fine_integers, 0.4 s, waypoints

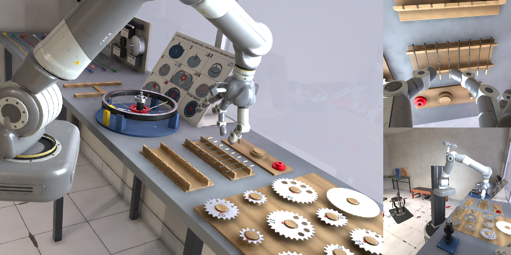R 581 188 110, -4 9 -100, -34 94 10, 24, tips 0 -32 176, 30 124 157, 0 16 178, -30 121 160. Base. Camera 232 -864 552, 21 90 -38, 98 -16 15
58068,18827,10981,5411,-30694,-1515,2415,0,-3170,17622,3034,12436,15678,0,1575,17808,-3035,12096,16035,0,0,0

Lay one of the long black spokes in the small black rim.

62397,13452,8429,6849,-30365,-1690,730,0,-1969,17408,3034,12291,15822,0,610,17499,-3034,12330,15806,-5,0,5
